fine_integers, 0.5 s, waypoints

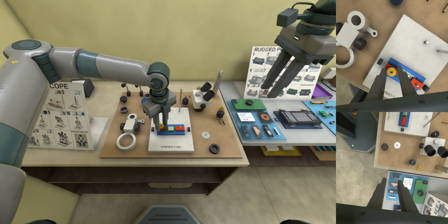R 467 -325 300, 0 0 -100, 100 0 0, 31. L 492 30 73, 0 0 -100, 64 -77 0, 32. Base. Head 0 48. Camera 134 -2 564, 67 0 -74, 0 -100 0
46695,-32505,29991,22183,22223,-54,3142,49228,2973,7301,-29502,-10748,11,3182,0,0,0,5,8346

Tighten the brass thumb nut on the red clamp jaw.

46697,-32491,30022,22176,22221,-57,3142,49240,2997,7355,-17925,-25765,27,3182,9,-7,-2,-18,8343
